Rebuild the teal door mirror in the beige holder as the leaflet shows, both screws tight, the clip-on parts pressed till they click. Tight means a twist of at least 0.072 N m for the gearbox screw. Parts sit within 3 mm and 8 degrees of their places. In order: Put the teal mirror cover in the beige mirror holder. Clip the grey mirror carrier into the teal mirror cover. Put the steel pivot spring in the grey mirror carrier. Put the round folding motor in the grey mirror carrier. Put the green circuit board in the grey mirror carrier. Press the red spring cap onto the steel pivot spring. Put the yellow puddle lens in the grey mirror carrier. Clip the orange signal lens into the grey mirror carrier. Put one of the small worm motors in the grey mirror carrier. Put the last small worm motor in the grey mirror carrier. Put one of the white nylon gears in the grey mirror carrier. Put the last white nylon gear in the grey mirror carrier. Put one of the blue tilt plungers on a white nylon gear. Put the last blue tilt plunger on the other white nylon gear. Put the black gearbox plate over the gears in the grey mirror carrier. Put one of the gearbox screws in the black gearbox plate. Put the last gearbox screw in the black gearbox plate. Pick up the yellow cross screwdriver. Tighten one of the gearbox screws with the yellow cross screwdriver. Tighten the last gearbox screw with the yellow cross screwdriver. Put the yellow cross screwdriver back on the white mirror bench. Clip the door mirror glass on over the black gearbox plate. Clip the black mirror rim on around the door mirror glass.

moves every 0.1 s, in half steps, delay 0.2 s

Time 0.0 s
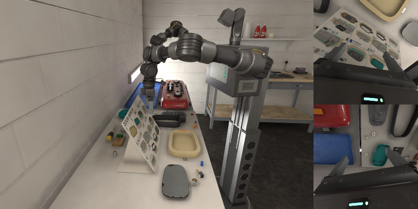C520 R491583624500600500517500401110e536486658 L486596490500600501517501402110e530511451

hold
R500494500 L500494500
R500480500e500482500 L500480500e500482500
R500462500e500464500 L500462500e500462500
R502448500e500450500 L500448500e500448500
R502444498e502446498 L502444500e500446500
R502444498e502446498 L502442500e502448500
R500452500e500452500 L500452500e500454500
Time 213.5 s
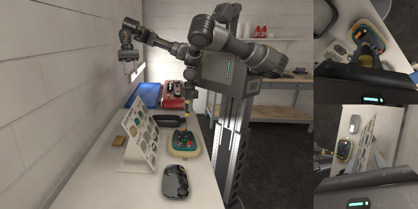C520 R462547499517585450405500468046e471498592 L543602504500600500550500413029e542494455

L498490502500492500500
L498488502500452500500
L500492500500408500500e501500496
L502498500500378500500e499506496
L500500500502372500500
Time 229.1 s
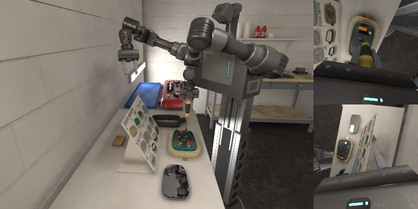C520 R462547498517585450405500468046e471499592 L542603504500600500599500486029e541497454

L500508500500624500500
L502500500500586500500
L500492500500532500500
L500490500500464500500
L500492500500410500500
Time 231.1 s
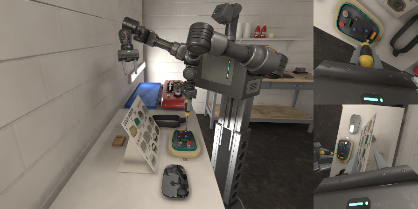C520 R462547499517585450405500468046e471499592 L542602504500600500467500594029e540502450

L502500500500370500500
L502500500500370500500
L500500500500370500500e498508498
L502500500502372500500
L502500500500378502500
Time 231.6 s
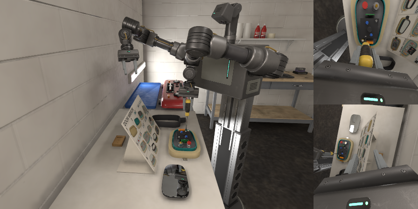C520 R462548498517585450405500468046e471499592 L542602503500600500401500516029e539505449

L502508500500418500500
L500516500500462500500
L500514500
hold
hold
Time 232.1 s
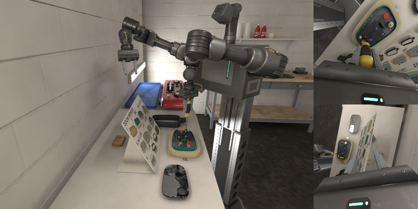C520 R462547498517585450405500468046e471499592 L543603503500600500413500450029e539508449

hold
L498510500500548500500
L498510498500596500500
L498510498500626500500e502492502
L498510498500630500500e503486507
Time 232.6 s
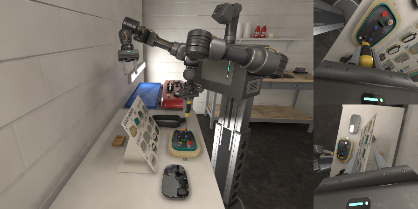C520 R462548498517585450405500468046e471499592 L543603504500600500406500466029e539508449

L498510500500632500500
L498510500500632500500
L498510500500632500500
L500510500500634500500
L500510500500632500500
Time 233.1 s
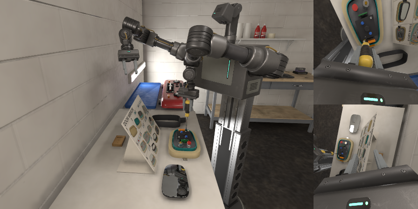C520 R462547498517585450405500468046e471499592 L542603503500600500424500565029e539504450

L500510500500632500500e502488513
L500510500500632500500
L500510502500634500500
L500510502500634500500
L500510500500632500500
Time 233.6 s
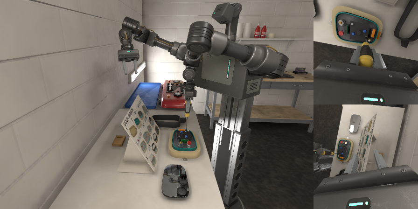C520 R462547498517585450405500468046e471498592 L542603503500600500521500598029e540501452

L500510500500632500500e502490509
L500510500500632500500e502490509
L500510500500632500500e502490511
L500510500500632500500e502492511
L500510500500632500500e502492509
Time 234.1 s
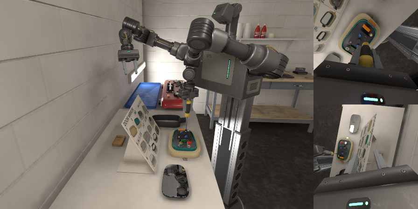C520 R462547498517585450405500468046e471499592 L542603504500600500596500528029e541498454

L500510500500630500500e502494509
L500510500500630500500e502494513
L500508500500624500500e502492511
L500502500500586500500
L500494500500534500500
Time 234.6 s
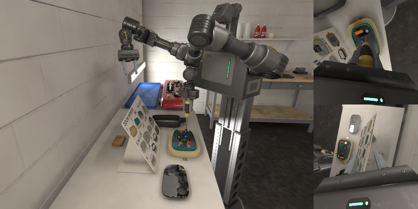C520 R462547498517585450405500468046e471499592 L542603504500600500571500430029e542494456

L500492500500464500500
L500492500502410500500
L502498500502380500500
L502498500502372500500e497508493
L500500500500370500500
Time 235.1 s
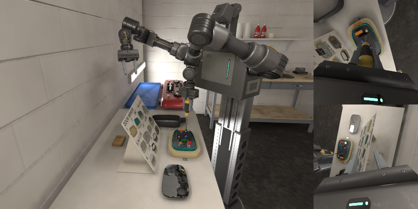C520 R462548499517585450405500468046e471499592 L542602504500600500579500438029e543493456

L498500500500370500500
L500500500500372500500
L500500500500372502500
L500500500500370502500
L500500498500370500500e497510493
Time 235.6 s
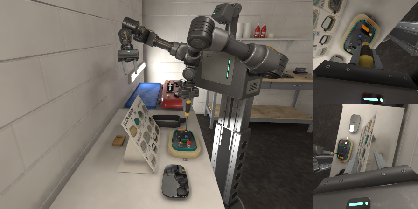C520 R462548499517585450405500468046e471499592 L542602504500600500592500539029e542496453

L500500498502370500500
L500500500502372500500
L502500500500370500500
L500498500500370500500
L502500500500370500500e497508495
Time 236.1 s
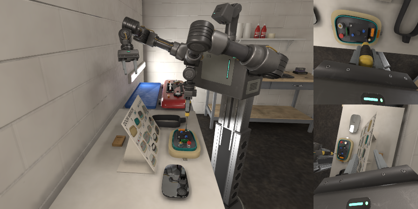C520 R462548498517585450405500468046e471499592 L542602504500600501510499600029e541500451

L500500498500370502500
L502500498500372500500
L502498500500372500500
L502500500500372500500
L500500500500372500500e498508498
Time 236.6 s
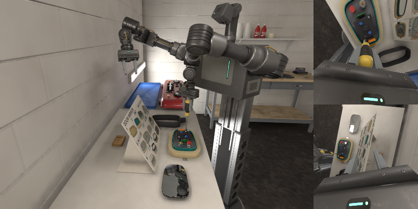C520 R462548498517585450405500468046e471499592 L542602504500600500417500556029e540503450

L500500500502370500500
L502500500502378500500
L502508500500418500500
L502516498
L500514500500492500500
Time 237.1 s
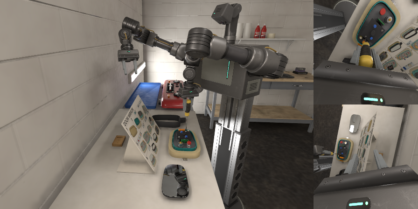C520 R462548498517585450405500468046e471499592 L543602504500600500410500457029e539506449

hold
L500510500
hold
hold
L500510500500548500500
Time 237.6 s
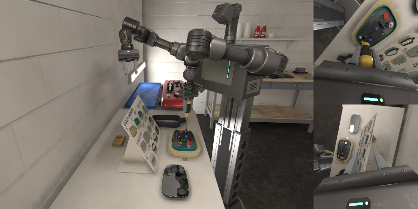C520 R462547498517585450405500468046e471499592 L543603504500600500414500450029e539507449

L498510498500596500500e501494504
L498510498500628500500e501490504
L498510498500632500500e501492504
L498510500500632500500e501494508
L498510500500632500500e501494506
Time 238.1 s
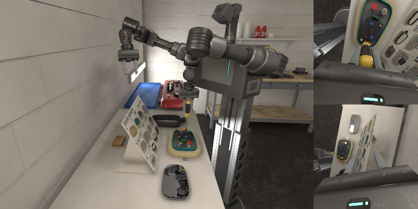C520 R462547498517585450405500468046e471499592 L542603503500600500400500507029e539506449

L498510500500632500500e502490511
L500510500500632502500e502492513
L500510500500632502500
L500510500500632500500
L498510500500632500500
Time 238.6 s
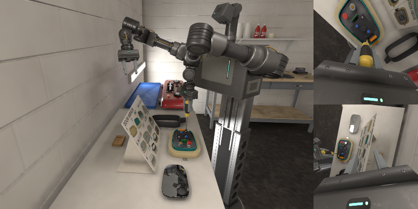C520 R462548498517585450405500468046e471499592 L542603503500600500458500591029e540502451

L498510500500632500500e502492511
L500510500500634500500e502490513
L500510500500632500500e502490513
L500510500500632500500e502492513
L500510500500632500500
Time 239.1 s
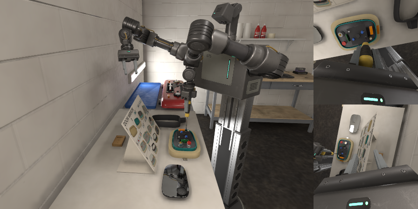C520 R462547498517585450405500468046e471499592 L542603504500600500560500580029e541499453

L500510500500632500500
L500510500500632500500
L500512500500632500500
L500512500500632500500e502492513
L500512500500632500500e498506502
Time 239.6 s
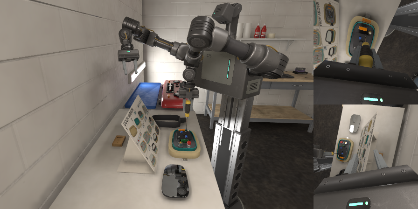C520 R462547498517585450405500468046e471499592 L542603504500600500599500486029e541496455

L500510500500624500500e495516495
L500502500500586500500
L500494498500534500500
L500492500502464500500
L500492500502410500500
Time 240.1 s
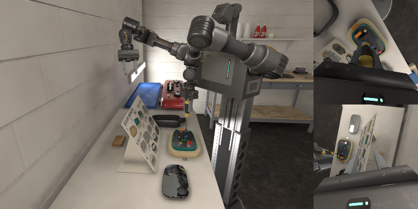C520 R462548498517585450405500468046e471499592 L542603504500600500552500414029e542496455

L502498500500380500500
L502500500500370500500
L500500502500370500500
L498500502502370500500e497510493
L498500500500370500500
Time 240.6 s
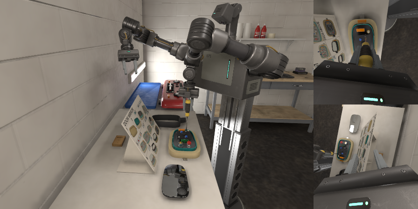C520 R462547498517585450405500468046e471499592 L543602504500600500597500476029e541498453

L500500498500370502500
L502500500500370502500
L502500500500370502500
L500500500502372500500
L498500498502372500500e498510489
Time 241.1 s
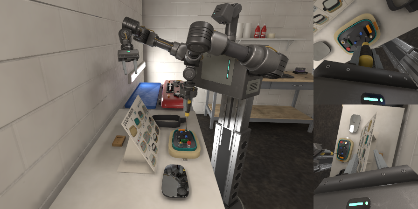C520 R462547498517585450405500468046e471499592 L542602504500600500567500574029e540501452

L500500498502372500500
L500500498500370500500
L502498500500372500500
L502498500500370500500
L502500498500370500500e498506498
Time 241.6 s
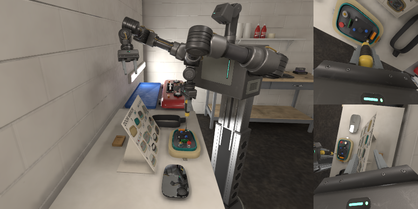C520 R462548498517585450405500468046e471499592 L542602504500600500467500595029e539504450

L500500498500370500500
L500500498500370500500e500496500
L502500500502370500500
L502500500502372500500
L502500500502380500500e499512496
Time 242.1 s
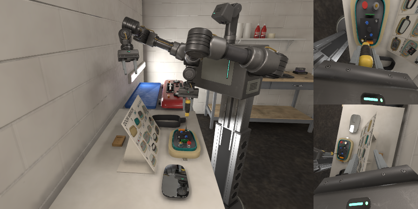C520 R462548498517585450405500468046e471499592 L542602503500600500401500516029e539506449

L500508500500420500500
L500516500500462500500
L502514500
hold
hold
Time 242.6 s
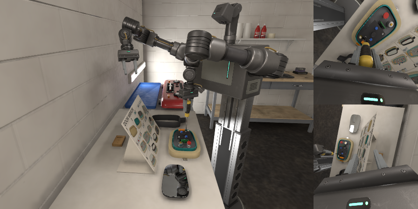C520 R462547498517585450405500468046e471499592 L542603503500600500413500450029e538508449

hold
L498512500500548498500
L498512500500596498500
L498512500500628500500e501492506
L498512500500630500500
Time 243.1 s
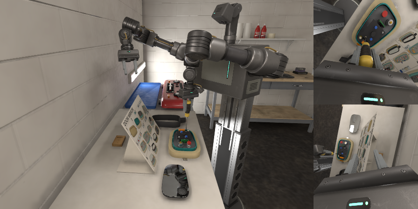C520 R462548498517585450405500468046e471499592 L542603503500600500406500465029e538508449

L498512500500632500500
L498512500500632500500
L498512500500632500500
L500512500500632500500e502492511
L500512500500630502500e502490511
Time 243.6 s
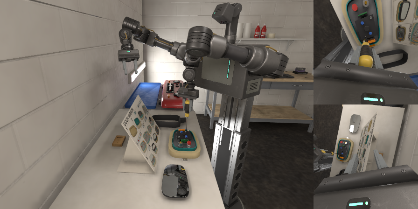C520 R462548499517585450405500468046e471498592 L542603504501600500424500565029e539505450

L500512500500628502500e502490513
L500512500500608500500
L498512500500584500500
L498512500500570500500
L498512500500568500500
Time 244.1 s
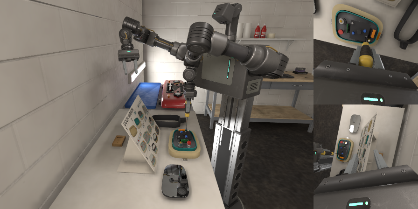C520 R462547499517585450405500468046e471499592 L542603504500600500511500599029e540501452

L500512500502566500500
L500512500502566500500
L500512500502564500500
L500512500500564500500e500498510
L500512500500566500500
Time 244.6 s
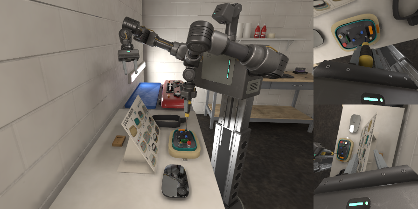C520 R462547498517585450405500468046e471499592 L542603504500600500560500580029e540500452

L500512500500566500500
L500512500502564500500
L500512500502566500500
L500512500502566500500
L500512500500566500500
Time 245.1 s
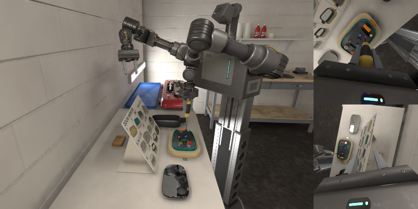C520 R462547499517585450405500468046e471499592 L542603504500600500592500540029e541498454

L500512500500566500500
L500512500500564500500e499500506
L498500500500500500500
hold
hold
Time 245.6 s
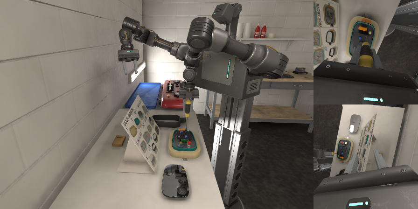C520 R462547499517585450405500468046e471499592 L542603504500600499600500492029e541497455

hold
hold
hold
L500498500
L500494500
